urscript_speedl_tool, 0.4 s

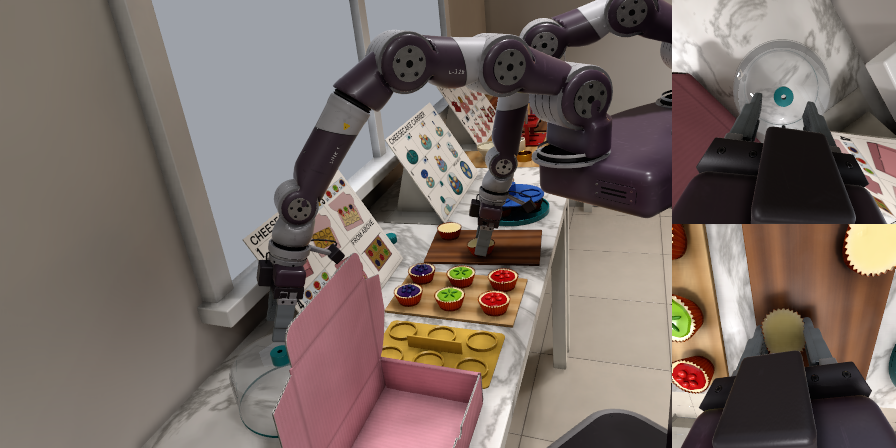R 256 653 1247, -26 96 6, 23 0 97, 51. L -193 515 808, -33 94 -9, -25 0 97, 60. Base. Camera 686, -7 39 92, 98 17 0

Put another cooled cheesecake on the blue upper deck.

speedl(in_tool([0.022, -0.002, -0.079, 0.00, -0.01, 0.00]), a=5) # right
rq_move(124) # right
speedl(in_tool([0.000, 0.000, 0.000, 0.00, 0.00, 0.00]), a=5) # left
rq_move(92) # left
set_base([0.000, 0.000, 0.000])
